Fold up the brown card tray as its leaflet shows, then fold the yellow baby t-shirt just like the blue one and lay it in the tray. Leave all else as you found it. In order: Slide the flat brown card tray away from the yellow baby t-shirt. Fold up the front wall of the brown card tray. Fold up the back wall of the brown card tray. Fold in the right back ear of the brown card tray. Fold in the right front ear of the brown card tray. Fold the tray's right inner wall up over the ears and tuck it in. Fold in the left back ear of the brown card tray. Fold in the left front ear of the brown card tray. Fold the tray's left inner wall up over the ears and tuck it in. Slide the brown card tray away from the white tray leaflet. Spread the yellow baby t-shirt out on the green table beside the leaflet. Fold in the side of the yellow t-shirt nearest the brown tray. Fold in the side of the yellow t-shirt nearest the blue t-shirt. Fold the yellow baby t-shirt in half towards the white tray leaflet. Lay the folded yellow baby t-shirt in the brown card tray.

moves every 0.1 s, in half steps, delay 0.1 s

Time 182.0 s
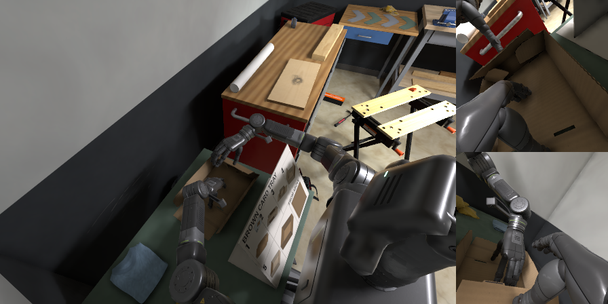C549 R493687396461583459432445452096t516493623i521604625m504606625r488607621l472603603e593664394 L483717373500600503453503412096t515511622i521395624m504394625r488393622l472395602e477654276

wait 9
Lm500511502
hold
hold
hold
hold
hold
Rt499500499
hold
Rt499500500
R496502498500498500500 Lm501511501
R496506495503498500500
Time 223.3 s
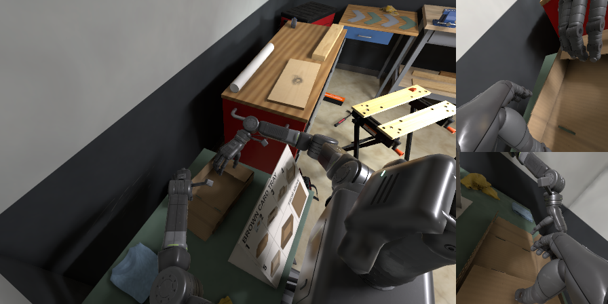C549 R495697397478594474430467436074t517504624i521594625m504593625r488592621l472593607e590662396 L452701377497599512523512404096t515512623i521399626m504394625r488393622l472395602e468647271

R503500500506498495500i500494500m500495500l500497501 L496478493
R503500500506498495500t498503500i500494500m500495500r500495500l500496501 L498482494
R503500500506500498500m500495500l500496501
R503500500506500498500t498503500i500495500m500495500r500495500l500495501
R504500499505498496500t499505500m500498500
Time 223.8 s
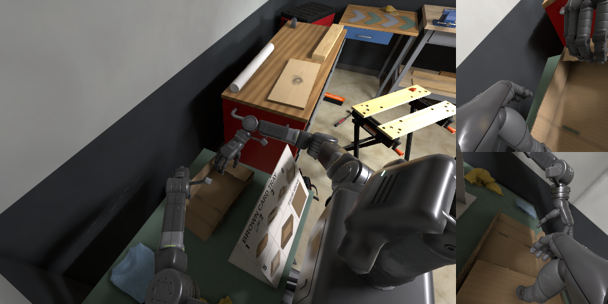C549 R496698398482596479430473434062t516509625i521587625m504585625r488586621l472588609e589660397 L452698377498599512523512404096t515512623i521399626m504394625r488393622l472395602e467645270

R503500500503498497500t500518498i500489500m500495499
Rt501530494i500483498m500492498
Rt498496500i501500500m500499500
Rt498484501i500506500
Rt498474502i500510501
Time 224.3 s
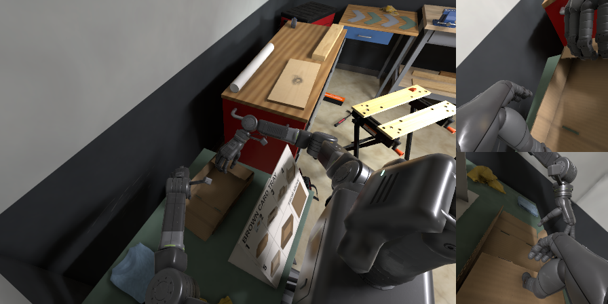C549 R496698398484597480430475433045t515521624i521579625m504581625r488584621l472586609e589660397 L452698377498599512523512404096t515512623i521399626m504394625r488393622l472395602e467645270

Rt499481500
Rt499486500
hold
hold
Rt500494500
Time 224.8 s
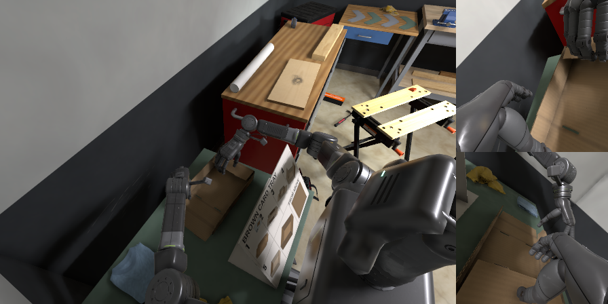C549 R496698398484597480430475433062t515506624i521583625m504583625r488584621l472586609e589660397 L452698377498599512523512404096t515512623i521399626m504394625r488393622l472395602e467645270

Rt500495500
Rt500497500
hold
Rt500498500
Rt500499500
hold
Rt500501500
hold
Rt500501500
Rt500501500
Rt500501500
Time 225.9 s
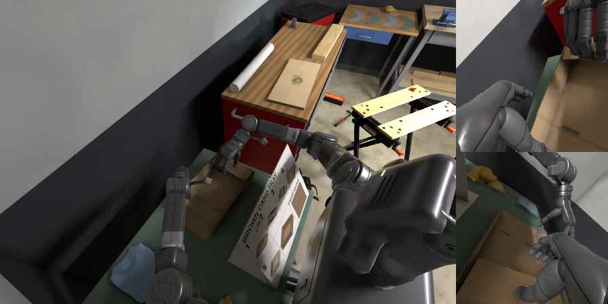C549 R496698398484597480430475433059t515508624i521583625m504583625r488584621l472586609e589660397 L452698377498599512523512403096t515512623i521399626m504394625r488393622l472395602e467646270

Rt500502500
hold
hold
Rt500501500
hold
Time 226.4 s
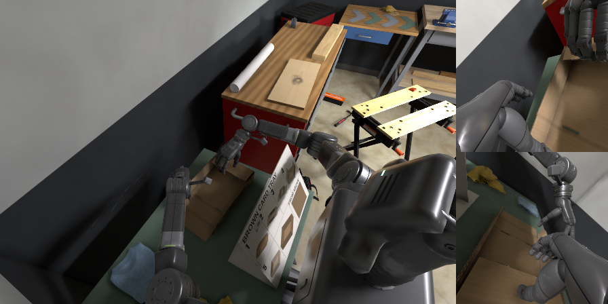C549 R496698398484597480430475433058t515510624i521583625m504583625r488584621l472586609e589660397 L452698377498599512523512404096t515512623i521399626m504394625r488393622l472395602e467646270

hold
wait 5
Rt499501500
hold
hold
hold
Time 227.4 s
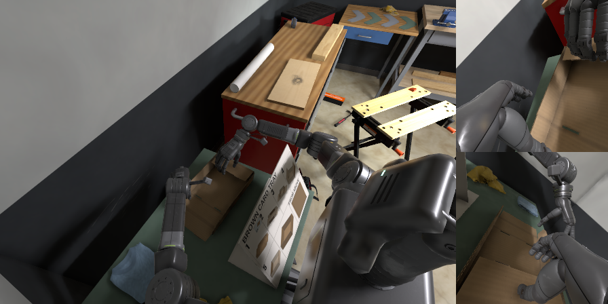C549 R496698398484597480430475433057t515511624i521583625m504583625r488584621l472586609e589660397 L452698377498599512523512404096t515512623i521398625m504394625r488393622l472395602e467646270

Rt499500500
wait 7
Rt499499500
hold
hold
hold
hold
R503502500502500499500t500502500i500499500m500499500r500497500l500497500
R504504502505500496500t500511500i500494500m500497500r500495500l500495500
R505504503507498496500t501525496i500487499m500493499
R505502503506498498500t502530494i500484498m500491499r500495500l500495500
R505500503506498498500t503533489i499480496m500487498
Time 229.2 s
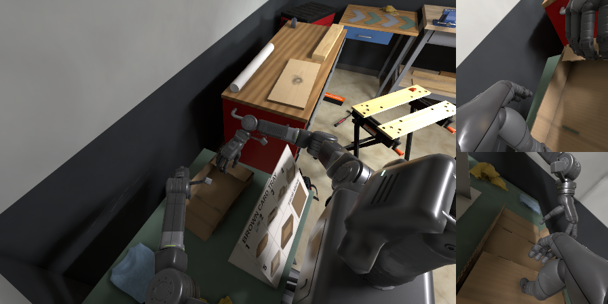C549 R497699399487598484430479432026t516532622i521571625m504576624r488579621l472580609e589659398 L452698377498599512523512403096t515512623i521398625m504394625r488393622l472395602e467646270

R505498503506498498500t501518494i500487497m500489498r499495500l500495500
R505498503506500498500t498476506i500507502m500500501
R505500503507500496500t497472509i501511504m500502502r500494500l501495500
R505500503506498495500t498474507i500510503
R507500505506498495500t499491502i500499500m500498500r500498500l500498500
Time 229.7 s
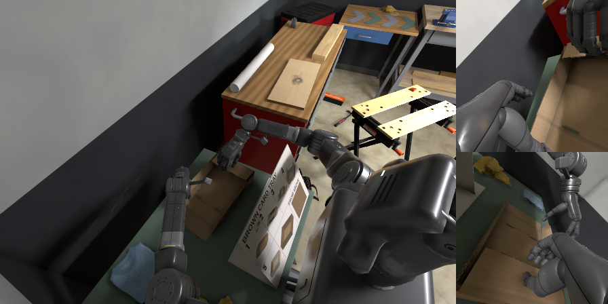C549 R498699401490599489430485430029t515527624i521571626m504571625r488571621l473573609e589658398 L452698377498599512523512404096t515512623i521398625m504394625r488393622l472395602e467645270

R505502506505500496500t500501500m500499500r500497500l500497500
R505502506506500498500t500509499i500494499m500498500r500496500l500496500
R505502503507498496500t501518495i500490498m500497499
R504500502506498495500t501519494i500490497m500495498l500497500
R503498500506498495500t501519493i500489497m500494498r500499500
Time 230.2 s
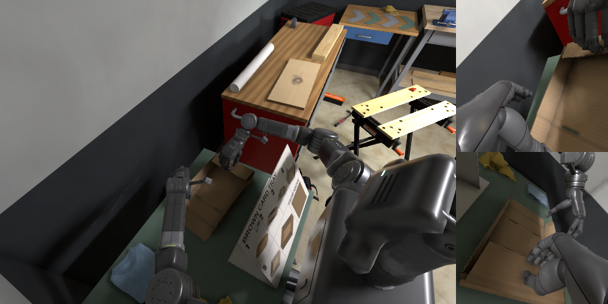C549 R500700403494600494430492429007t517542620i521561624m504567624r488567621l473569609e589656399 L452698377498599512523512403096t515512623i521398625m504394625r488393622l472395602e467646270

R503498500506498495500t500507498i500495499r500498500
R504500502506498495500t499499502i500499501m500498501l500499500
R504500502506498495500t498481506i500507502m500501502r500499500
Ri500508503m500502502
Ri500508502
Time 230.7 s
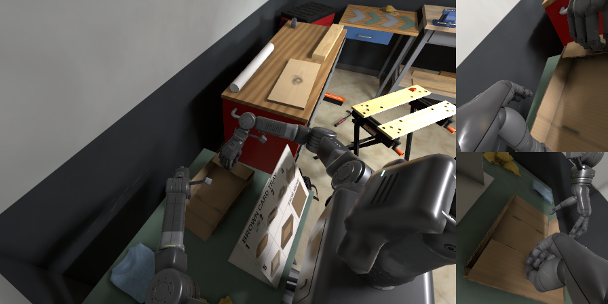C549 R500700404499600499431498427013t515535623i521562625m504564625r488565621l472567609e587656400 L452698377498599512523512404096t515512623i521398625m504394625r488393622l472395602e467645270

R502498499i500506502
Ri500505501
hold
Ri500502500
hold
Ri499500500
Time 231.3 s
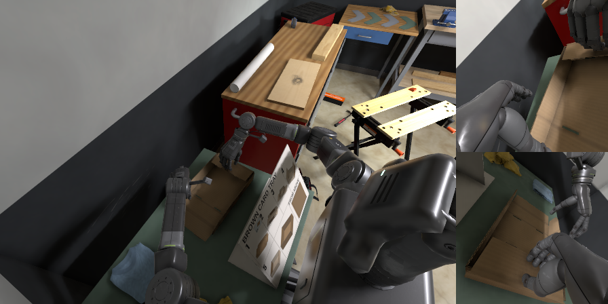C549 R501700404499600499431498427022t515529624i521567626m504565625r488565621l472567609e588656400 L452698377498599512523512403096t515512623i521398625m504394625r488393622l472395602e467646270

hold
Ri500499500
hold
Ri501499499
Ri500498499
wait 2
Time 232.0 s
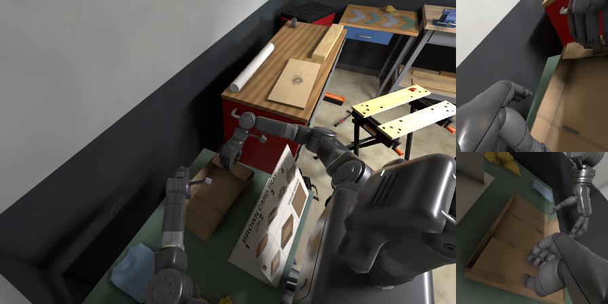C549 R500700404499600499431498427021t515529624i521565625m504565625r488565621l472567609e588656400 L452698377498599512523512404096t515512623i521397625m504394625r488393622l472395602e467646270

R503498500t500497500i500502500m500503500r500503500l500502500
R504498502t500496500i500503500m500504500r500504500l500504500
R505498503t500495500i500505500m500505500r500505500l500505500
R505498503m500503500
R505498503502498499500t500496500i501507500m500504500r500504500l500504500
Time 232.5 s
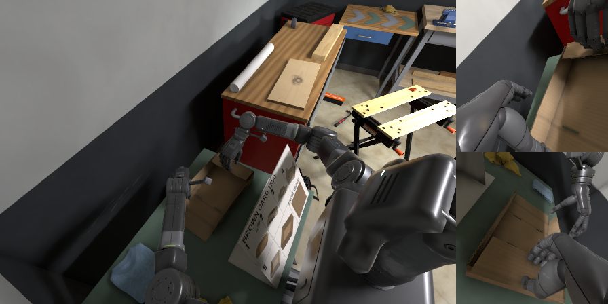C549 R501700405499600499431498428030t515524624i521570625m504570625r488570621l472572609e588655400 L452698377498599512523512404096t515512623i521397625m504394625r488393622l472395602e467646270

R505498503i501506501
R505498503t500495500i500507500m500505500r500504500l500504500
R505498503
R505498503t501495500i500507500m500505500r500505500l500505500
R505498503502498499500m500503500r500503500
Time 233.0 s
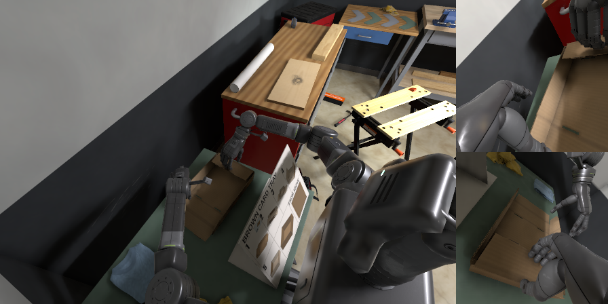C549 R503700407499600499432499427043t515519624i521578625m504575625r488575621l472577610e588655400 L452698377498599512523512403096t515512623i521397625m504394625r488393622l472395602e467646270

R505498503t500495500i500507500m500505500r500505500l500505500
R504498502i500505500m500503500
R505496503t500495500i500506500m500504500r500505500l500505500
R505496503m500503500l500503500
R505498503502498499500t500495500i500505500m500505500r500505500l500505500
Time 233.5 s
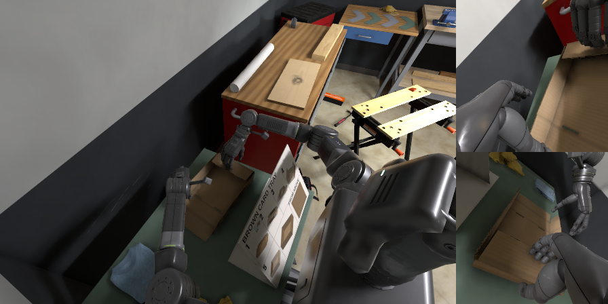C549 R504699408500600499432499426056t515513624i521586625m504581625r488582621l472584610e589654400 L452698377498599512523512404096t515512623i521397625m504394625r488393622l472395602e467646270

R504498502
R503498500
Rt500500501i499499500m500500501r500499500
R500504497500498500500t500501500i499497500m500499500r500499500l501498500
R497510497498496501500t500502500m500498500r500498500
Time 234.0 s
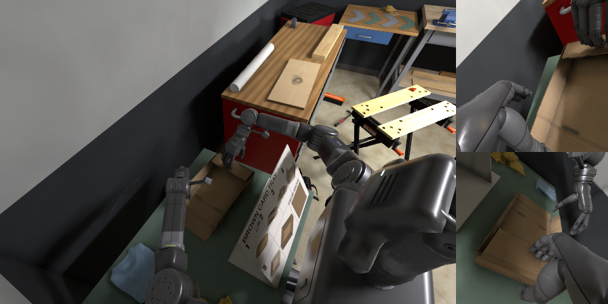C549 R504700409500600500434500425061t515510625i521588625m504584625r488584621l472587610e588654400 L452698377498599512523512404096t515512623i521397625m504394625r488393622l472395602e467645270

R497514497498496501500t500501500i500499500m500499500
R497514497498496501500t501506500i501497500m500498500r500498500l500498499
R497514497498494501500t501513499i500493500m500497500
R497514497t501514499i500492500m500496500r500498500l500498500
R497514497501496502500t501517498i500490500m500494500
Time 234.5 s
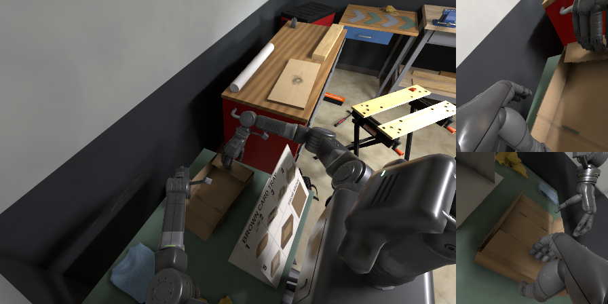C549 R503703408499600497437497423044t516521624i521581625m504580624r488582621l473584609e586656399 L452698377498599512523512404096t515512623i521396625m504394625r488393622l472395602e467646270

R497514497501496502500t499493501i500498500m500499501r500498500l500498500
R499514498500496500500m500500501
R499516496499496498500t499489501i500501500m500499501r500497500l500498500
R499518496500496500500t500496500r500498500
R499518496500496500500t500501500i500498500m500499501r500498500l500498500
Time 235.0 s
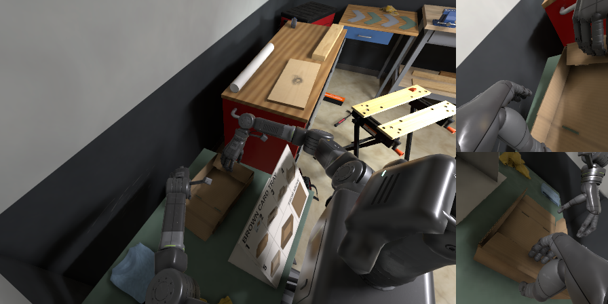C549 R502707408497600497440496420048t515515625i521578625m504578625r488579621l473581609e585658399 L452698377498599512523512404096t515512623i521396625m504394625r488393622l472395602e467646270

R500516497500496500500t500507499r500494500l500494500
R500514497t501509499i500497500m500499500
R500516497500498500500r500496500
R500516497500496500500
hold
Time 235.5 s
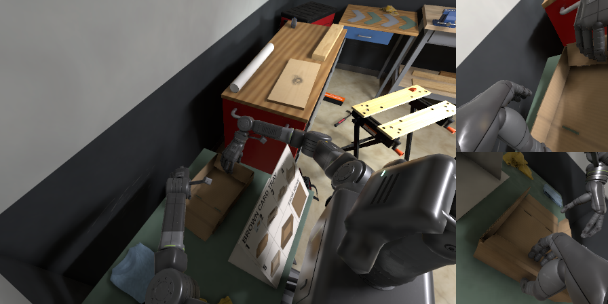C549 R502710408496600495443494418039t515522624i521575625m504577625r488573621l473575609e583660398 L452698377498599512523512404096t515512623i521396625m504394625r488393622l472395602e467646270

Rt500502500r500499500
R500504497
hold
Rt500504499i500497500m500497500l500497500
Rt500503500i500498500m500498500
Rt499502500i500499500
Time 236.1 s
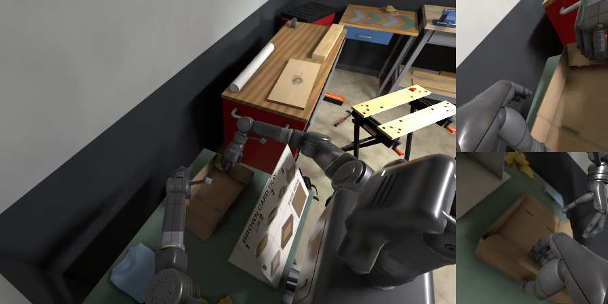C549 R502711407496600495443494418039t516522624i521574625m504576625r488573621l473574609e583660398 L452698377498599512523512404096t515512623i521396625m504394625r488393622l472395602e467646270

Rt499500500
hold
Ri500501500m500500501
Rt499500500
Rt500500501
hold
Rt500502499i500499500m500499499
R502502499502500499500t501507499i500496500m500498499
R503504500r500499500
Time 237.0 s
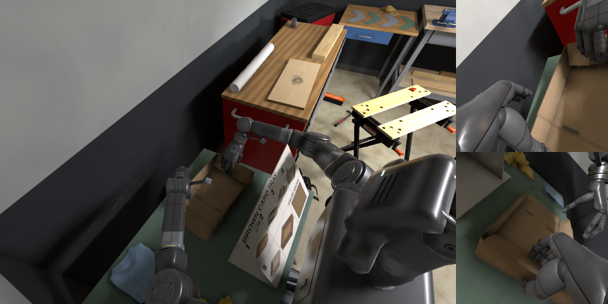C549 R502711407496600496443494418041t515520624i521575625m504576625r488573621l473572609e582660398 L452698377498599512523512404096t515512623i521396625m504394625r488393622l472395602e467646270

R503504500i500496500m500497500l500499500
R504504499502500499500i500496500m500497500
R504504499503500497500t500505499i500495500m500496500r500498500l500498500
Rt500507498i500494499
R503502500502498499500t500507499m500496499l500498500
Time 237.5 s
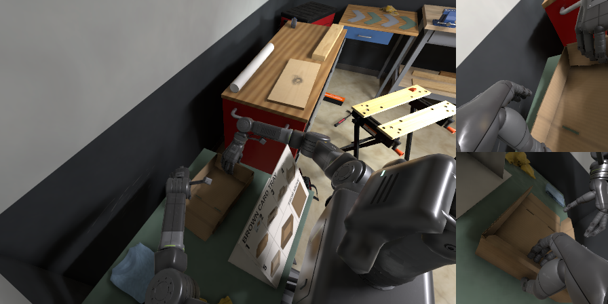C549 R502712408498600497443496418035t515524624i521573626m504574625r488571621l472571609e582660398 L452698377498599512523512404096t515512623i521396625m504394625r488393622l472395602e467645270

R504504502t501508499i500494499r500498500
R506502500502500499500t501508499i500494499
R504502499t500508499i500493499m500496500r500497499l500499500
R503502500502500499500t500509498i500492498m500496499r500497499
R503500500t501510497i500491498m500496499l500499500
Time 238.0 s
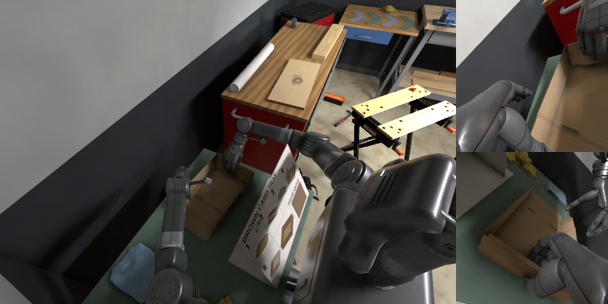C549 R503713408498600497443497418029t515527624i521571625m504571625r488569621l472569609e582660398 L452698377498599512523512404096t515512623i521396625m504394625r488393622l472395602e467645270

R503500500502500499500t501511497i500491498m500496499l500498500
R503500500502500499500t501511497m500496499r500498500
R503498500502500499500t501511497i500491498m500496499r500499500
Rt501512497i500491498m500496499l500499500
R501498499501500499500i499490498m500496499r500499500
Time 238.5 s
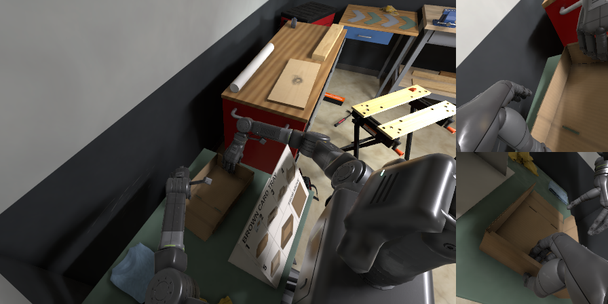C549 R503713409500600498444499417020t515532622i521567624m504568624r488567621l472567609e582660398 L452698377498599512523512403096t515512623i521396625m504394625r488393622l472395602e467646270

Rt501512497m500496499l500499500
R503498500t501513497i499489497m500495499l500499500
R503498500503500500500i500488497r500499500l500498500
Rt501514496m500494499
R503500500502500499500i500487497l500498500
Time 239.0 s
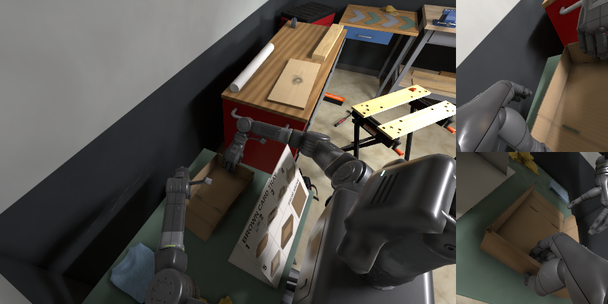C549 R504713410500600500444500417019t515533623i521566625m504567625r488567621l472565609e582659398 L452698377498599512523512404096t515512623i521396625m504394625r488393622l472395602e467645270

hold
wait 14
Ri499487496r500499500
hold
hold
hold
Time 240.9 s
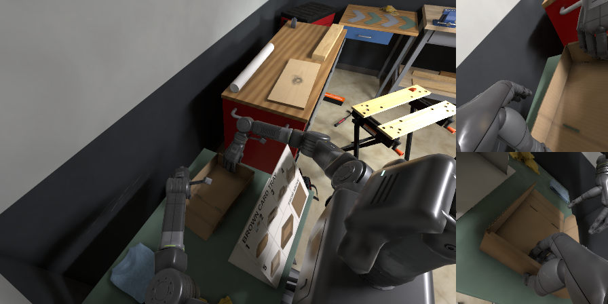C549 R504713410501600500444500417019t515532623i521565625m504566625r488565621l472564609e582659398 L452698377498599512523512404096t515512623i521396625m504394625r488393622l472395602e467646270

hold
hold
hold
hold
Rr500498500
hold
hold
hold
hold
hold
hold
hold
Rr500497499
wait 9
Ri500487495m501496499
Rt502525491i500481493m501493498r500497499
R502498499t503527489i499480492r501496499
Rt503528489i499480492m500492498l500499500
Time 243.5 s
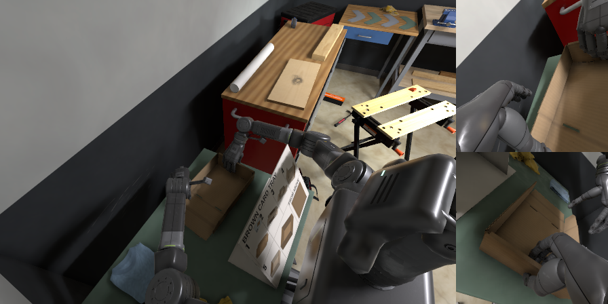C549 R504713410501600500444500417018t515532623i521564625m505565625r487564621l472564609e582659398 L452698377498599512523512404096t515512623i521396625m504394625r488393622l472395602e467646270

R502498499t503528489i499479492
Rr500496499
R502496499m500492497
R503496500
hold
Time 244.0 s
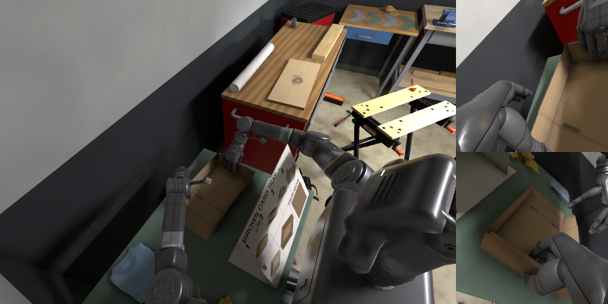C549 R504713410501600500444501417016t515533624i521563625m504564625r488563621l472563609e582659398 L452698377498599512523512404096t515512623i521396625m504394625r488393622l472395602e467646270

hold
hold
hold
Rr500496499
hold
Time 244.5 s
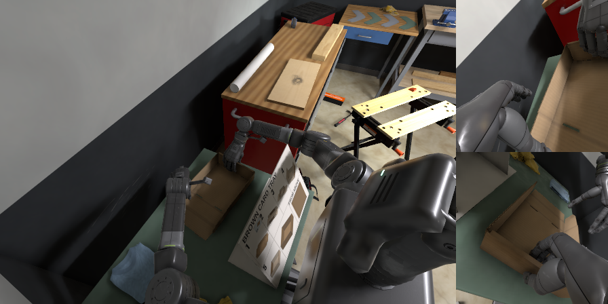C549 R504713410501600500444501417014t515534623i521562624m504563625r488563621l472563609e582659398 L452698377498599512523512404096t515512623i521396625m504394625r488393622l472395602e467645269

hold
hold
Rt503527489i499479492m501493498r501496499l501497500
hold
hold
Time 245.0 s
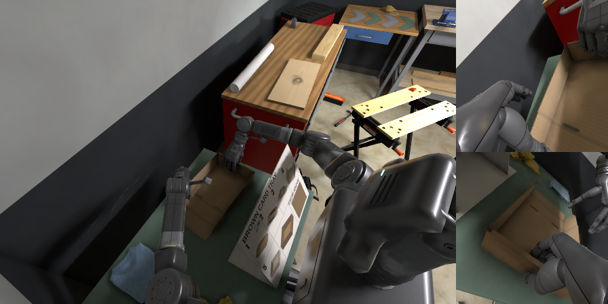C549 R504713410501600500444501417012t515535623i521561624m504562625r488561621l472562609e582659398 L452698377498599512523512404096t515512623i521396625m504394625r488393622l472395602e467645269

hold
hold
Rt502526489i499479491m500493498r500496498l500499500
hold
R503496497
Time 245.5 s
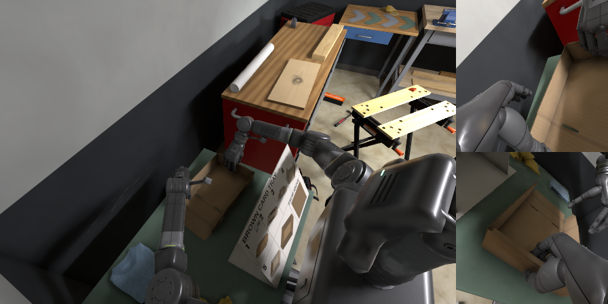C549 R504713410501600500444501417006t515538623i520559624m505560624r488560620l473560609e582659398 L452698377498599512523512404096t515512623i521396625m504394625r488393622l472395602e467646269

R505496496t503522490i500480491m500494498l500498500
hold
hold
hold
Rt504524490i501480491
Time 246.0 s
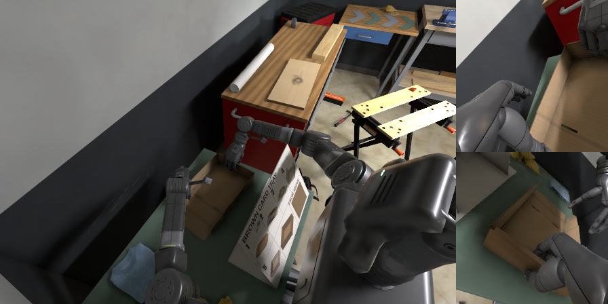C549 R505713410501600500444501417004t514539623i519558624m505558624r488559619l472558609e583659398 L452698377498599512523512404096t515512623i521396625m504394625r488393622l472395602e467646269

hold
hold
hold
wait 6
Ri502479490m500494498r500499500l500499500
hold
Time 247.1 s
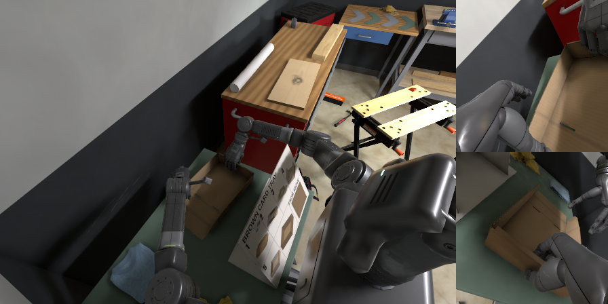C549 R505713410501600500444501417004t514540623i518558624m505559625r488558619l472558609e583659398 L452698377498599512523512404096t515512623i521396625m504394625r488393622l472395602e467646269

hold
hold
hold
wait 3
Rt504523490i502478490
hold
